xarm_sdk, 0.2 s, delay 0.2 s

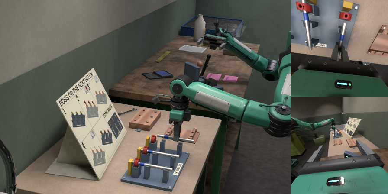R 591 -9 296, -19 98 -7, 98 19 7, 110. L 351 708 89, 0 0 -100, 29 -96 0, 11. Base. Camera -425 2154 812, 51 -79 -33, -83 -56 6
right.set_servo_cartesian([591.2, -9.4, 296.1, 134.4, -84.1, 146.5])
right.set_gripper_position(850)
left.set_servo_cartesian([351.0, 708.3, 88.8, 179.9, 0.2, 17.0])
left.set_gripper_position(81)
base.move(0.0, 0.0, 0.0)

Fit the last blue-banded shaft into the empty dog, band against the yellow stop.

right.set_servo_cartesian([591.1, -9.3, 296.2, 133.6, -84.1, 147.3])
left.set_servo_cartesian([354.8, 709.0, 74.3, 180.0, 0.1, 17.0])
left.set_gripper_position(3)
base.move(0.0, -0.1, 0.0)
